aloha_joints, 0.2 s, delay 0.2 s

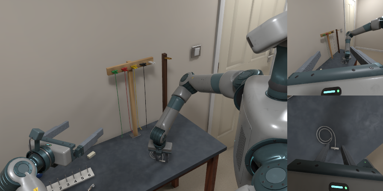R joints 60 53 -106 106 -131 76 159, 451 -401 18, -1 -32 -95, -100 1 1, 50. L joints 55 25 -25 89 -64 79 -48, 638 45 548, -12 -98 -16, -99 12 1, 128. Torso joints 871. Camera 257 592 1003, 24 -85 -48, -97 -25 -5
[0.952, 0.443, -0.439, 1.550, -1.124, 1.385, -0.833, 1.00, 1.041, 0.920, -1.855, 1.857, -2.283, 1.332, 2.783, 0.39, 0.871]

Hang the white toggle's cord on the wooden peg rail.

[0.954, 0.443, -0.439, 1.550, -1.124, 1.385, -0.831, 1.00, 1.038, 0.920, -1.858, 1.851, -2.287, 1.323, 2.782, 0.08, 0.870]
